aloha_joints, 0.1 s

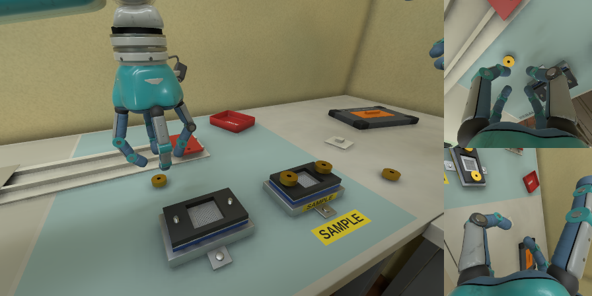R joints 21 108 -27 127 -68 24 -123, 433 -342 197, 58 50 -64, 77 -59 24, 31, tips 0 -23 112, 96 0 108, 0 22 111, -95 0 110. L joints 71 27 -61 96 -105 99 11, 425 56 71, -1 0 -100, 38 -92 0, 38, tips 0 27 123, 25 0 123, 0 -25 123, -25 0 123. Torso joints 450. Base. Head -6 29. Camera 167 -10 219, 87 -10 -48, -11 -99 0
[1.244, 0.469, -1.070, 1.677, -1.825, 1.727, 0.191, 0.30, 0.000, 0.027, 0.123, 0.025, 0.000, 0.123, 0.000, -0.025, 0.123, -0.025, 0.000, 0.123, 0.370, 1.880, -0.473, 2.211, -1.196, 0.427, -2.139, 0.25, 0.000, -0.023, 0.112, 0.096, 0.000, 0.108, 0.000, 0.022, 0.111, -0.095, 0.000, 0.110, 0.450, 0.000, 0.000, 0.000, -0.109, 0.500]

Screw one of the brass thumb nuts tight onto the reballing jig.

[1.230, 0.473, -1.063, 1.651, -1.842, 1.730, 0.346, 0.31, 0.000, 0.026, 0.123, 0.026, 0.000, 0.123, 0.000, -0.026, 0.123, -0.025, 0.000, 0.123, 0.370, 1.880, -0.473, 2.211, -1.195, 0.426, -2.140, 0.25, 0.000, -0.023, 0.112, 0.096, 0.000, 0.108, 0.000, 0.022, 0.111, -0.097, 0.000, 0.108, 0.450, 0.000, 0.000, 0.000, -0.110, 0.500]
